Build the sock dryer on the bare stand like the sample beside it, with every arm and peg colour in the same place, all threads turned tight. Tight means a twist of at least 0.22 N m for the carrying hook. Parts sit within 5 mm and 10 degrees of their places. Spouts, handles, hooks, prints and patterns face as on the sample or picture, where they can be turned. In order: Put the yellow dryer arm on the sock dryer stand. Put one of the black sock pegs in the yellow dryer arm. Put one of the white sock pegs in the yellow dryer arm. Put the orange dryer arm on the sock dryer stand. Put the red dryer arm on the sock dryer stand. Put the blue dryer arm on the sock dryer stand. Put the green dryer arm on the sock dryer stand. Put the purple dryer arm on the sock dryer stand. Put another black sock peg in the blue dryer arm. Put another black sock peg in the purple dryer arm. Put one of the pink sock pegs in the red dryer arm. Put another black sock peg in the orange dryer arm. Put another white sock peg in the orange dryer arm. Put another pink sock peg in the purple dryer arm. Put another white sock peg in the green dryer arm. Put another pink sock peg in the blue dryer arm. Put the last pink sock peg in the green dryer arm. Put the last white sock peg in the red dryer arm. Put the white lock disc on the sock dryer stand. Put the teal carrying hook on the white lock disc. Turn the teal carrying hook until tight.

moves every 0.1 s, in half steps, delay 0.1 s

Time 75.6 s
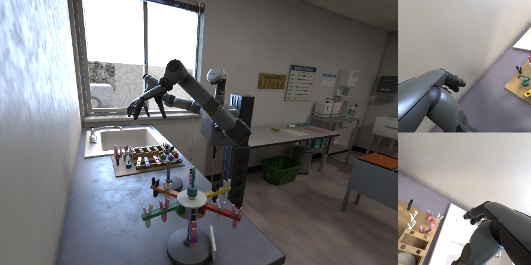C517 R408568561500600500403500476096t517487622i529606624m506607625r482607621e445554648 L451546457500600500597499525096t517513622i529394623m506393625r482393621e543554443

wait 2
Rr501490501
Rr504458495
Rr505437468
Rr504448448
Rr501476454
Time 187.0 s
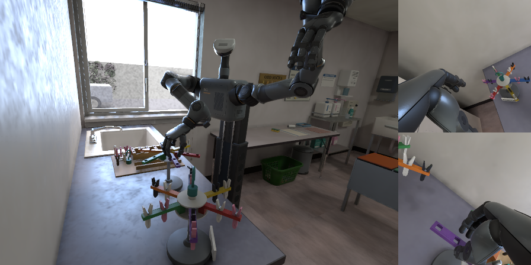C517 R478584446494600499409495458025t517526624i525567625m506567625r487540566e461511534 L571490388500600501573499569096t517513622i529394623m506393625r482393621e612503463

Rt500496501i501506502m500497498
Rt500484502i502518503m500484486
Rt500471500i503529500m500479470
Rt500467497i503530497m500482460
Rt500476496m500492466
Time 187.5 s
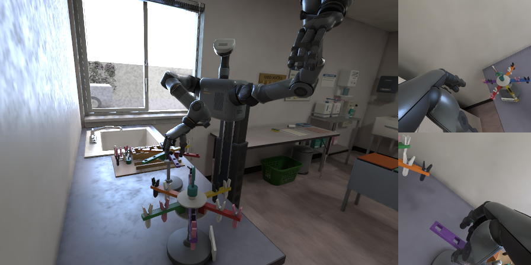C517 R478584446494600499409495458040t517511626i527585627m506552610r487540566e461511534 L571490388500600500573499569096t517513622i529394623m506393625r482393621e612503463

Rt500487497i501510498m500497484
Rm500499494
Rm500500497
R500498500500498500500t500509502i500498501
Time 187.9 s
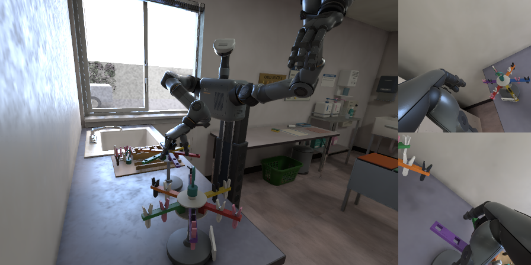C517 R478584446494600499409495458070t517488622i529605624m506543578r487540566e461511534 L571490388500600500573499569096t517513622i529394623m506393625r482393621e612503463

R500490500497488499500t500515502i499493501
R501480502496476497500t500517498i499488501
R500472504496464497500t500513494i499488499
R499466507497456499500t500511487i499490495
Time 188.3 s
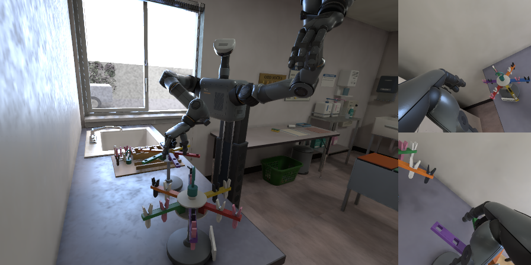C517 R478582446495600498414495450052t517501623i528596626m506544575r487540566e458509536 L572490388500600501573499569096t517513622i529394623m506393625r482393621e612503463

R501462511500450500500t500511486i499490488e456468538
R504462516500444500500t500510490i499489485e454464546
R505464522500440500500t500509496i499490489e452470551
R507466528502440499500t500503499i499491495e452476556
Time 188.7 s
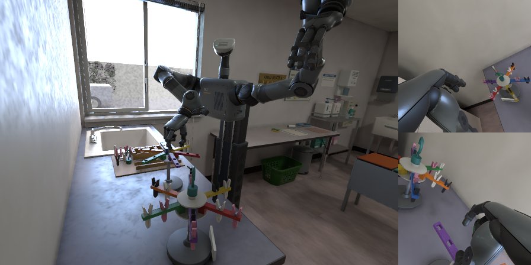C517 R478574448497600495439494421029t517516609i527580614m506544575r487540566e448502544 L571490388500600500573499569096t517513622i529394623m506393625r482393621e612503463

R508472534504440498500t500503500i500497499e458482553
R509482540503442496500t500499500e462486553
R510490542501442497500t501504499i500497499m500500499e466486553
R510496542499442498500t500500499i500497500
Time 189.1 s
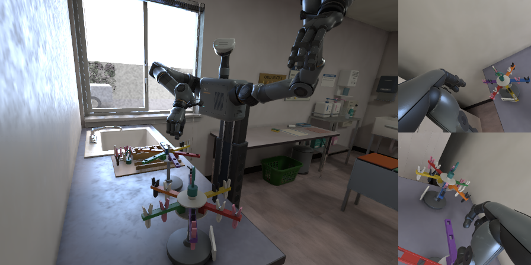C517 R480568455500600496480496402022t517520608i526574609m506544575r487540566e438498556 L571490388500600501573499569096t517513622i529394623m506393625r482393621e612503463

R511500544496442497500t500502499i500496499
R509504545496440497500t500507498i499492497m500500497r500500498
R509506545492440497500t500500501i500501500m500500501r500500501
R509508545489440497500m500500501r500500501
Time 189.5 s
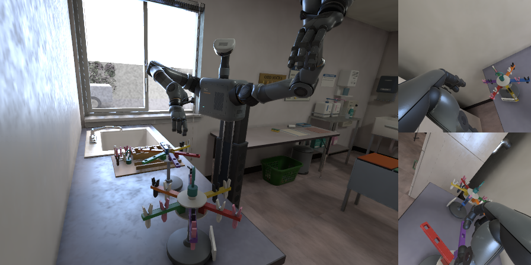C517 R483568465503600494525494403016t517523607i526569608m506544574r487540566e433496566 L571490388500600501573499569096t517513622i529394623m506393625r482393621e612503463

R509510545486440498500i500504502
R509510545482442500500t500498500
R509512545480442501500
R510514546477440503500
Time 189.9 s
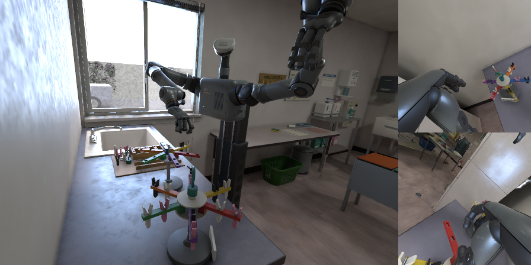C517 R486570474509598485565483426019t517522608i526571609m506544575r487540567e428498575 L572490388500600501573499569096t517513622i529394623m506393625r482393621e612503463

R510516546474440506500
R509518545472440507500e487570527
R509520545471442510500
R510522542468444512500
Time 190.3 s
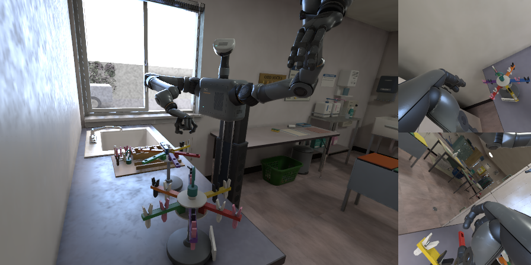C517 R488573484515595471591475466019t517522607i526571609m506544575r487540567e423515582 L571490388500600500573499569096t517513622i529394623m506393625r482393621e612503463

R510524542467444515500
R510530546465446515500
R513550561471462513500e497528542
R519574576477478507500e498524557
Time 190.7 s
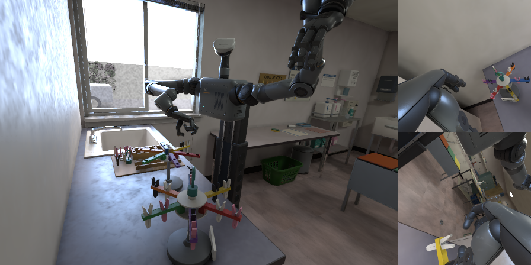C517 R491578493521587455598482512019t517521607i526571609m506544575r487540567e423526588 L571490388500600501573499569096t517513622i529394623m506393625r482393621e612503463

R518592574483490502500e502536562
R516606566487496497500e508548554
R512614550489500497500e512554541
R508612534490500498500e515558526
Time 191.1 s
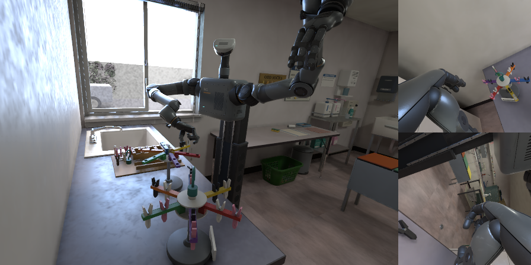C517 R495597509525580445596487524019t517521607i526571609m506544575r487540567e423534601 L571490388500600500573499569096t517513622i529394623m506393625r482393621e612503463

R506600520493500499500e516554514
R504586512495500498500e516548505
R501566506
R499546503498500501500
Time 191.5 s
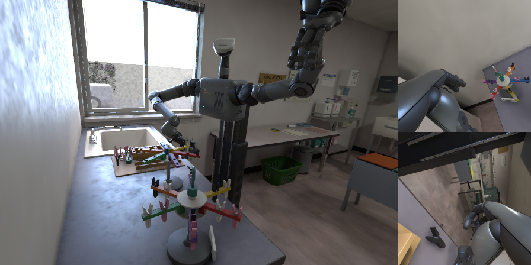C517 R496620514526576441596487525019t517521607i526571609m506544575r487540567e426546605 L571490388500600500573499569096t517513622i529394623m506393625r482393621e612503463

R498526501498500501500
hold
hold
hold
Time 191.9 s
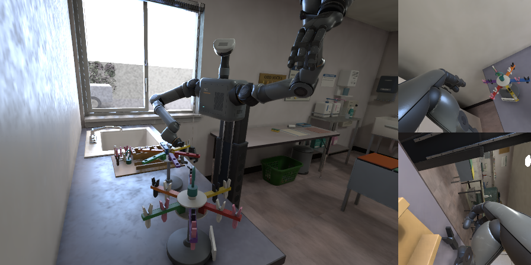C517 R496626514526575440596487526019t517521607i526571609m506544575r487540567e428550605 L571490388500600500573499569096t517513622i529394623m506393625r482393621e612503463

R500508500500502500500
R502518499
R502524499
R501526502
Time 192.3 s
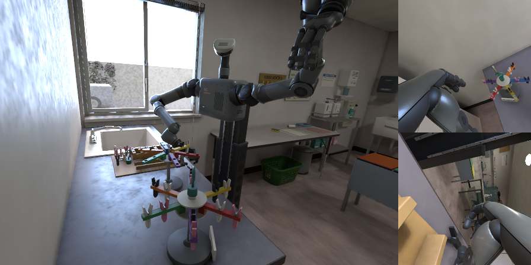C517 R496629514526575439596487525019t517521607i526571609m506544575r487540567e429552605 L571490388500600500573499569096t517513622i529394623m506393625r482393621e612503463

R501522502
R500516500
R500508500
hold
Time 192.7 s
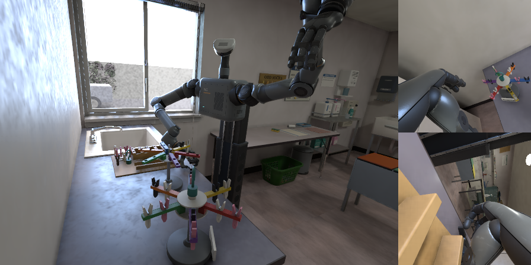C517 R496633514526575439596487525019t517521607i526571609m506544575r487540567e430555604 L571490388500600500573499569096t517513622i529394623m506393625r482393621e612503463

R500500500
hold
Rt500502500i500497500
Rt500505500i500495500
Ri500495500
Ri500495500
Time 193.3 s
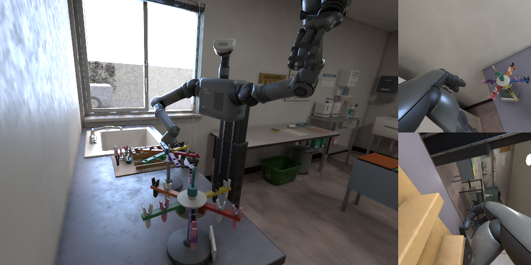C517 R496633514526575439596487525015t517524607i526567609m506544575r487540567e430555604 L571490388500600500573499569096t517513622i529394623m506393625r482393621e612503463

Rt500502500i500495500
Rt500502500i500495500
Rt500502500i500495500
Rt500499500i500499500
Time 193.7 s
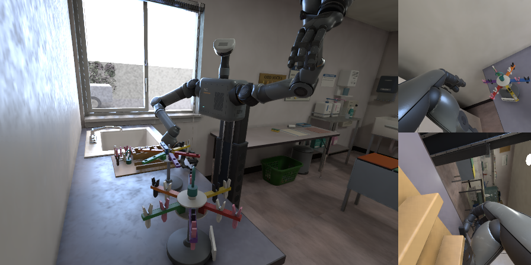C517 R496633514526575439596487525009t517527608i525562609m506544575r487540567e430555604 L571490388500600500573499569096t517513622i529394623m506393625r482393621e612503463

Rt500502499i500497498m500500499r500500499
Rt501505498i500495497m500500497r500500497
Rt501507497i500494496
Rt501505498i500495497m500500497r500500497
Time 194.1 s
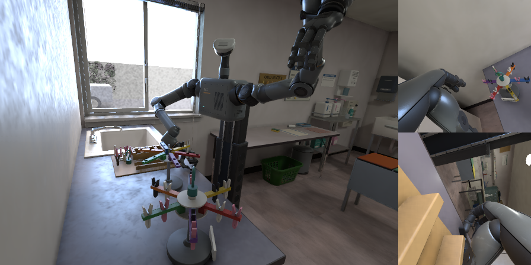C517 R496633514526575439596487525008t517528607i525561608m506544573r487541565e430555604 L571490388500600500573499569096t517513622i529394623m506393625r482393621e612503463

Rt500503499i499496499m500500497r500500497
Rm500500497r500500497
Rm500500497r500500497
R500496500t501502499m500500497r500500497
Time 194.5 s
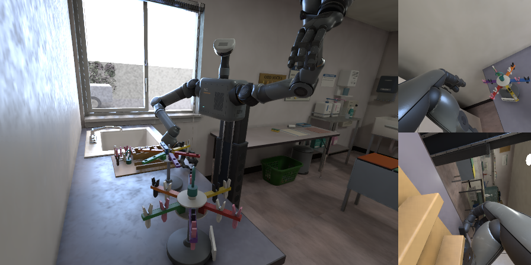C517 R496633514526575439596487525007t517529607i525561609m506544569r487541561e430555604 L571490388500600500573499569096t517513622i529394623m506393625r482393621e612503463

R500474500501504497500m500500497r500501498
R497452499504510491500e488472511
R496442500511520481500
R494440496516530474500
